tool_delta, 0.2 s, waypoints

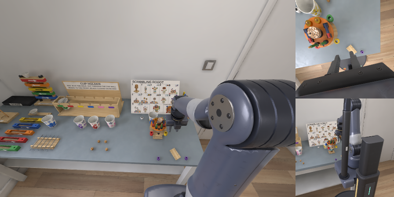R 151 567 386, 0 100 6, 100 0 4, 32. Base. Camera 1528, 0 65 76, 100 0 0

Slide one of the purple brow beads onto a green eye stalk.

R470530529500490496500 B500500500
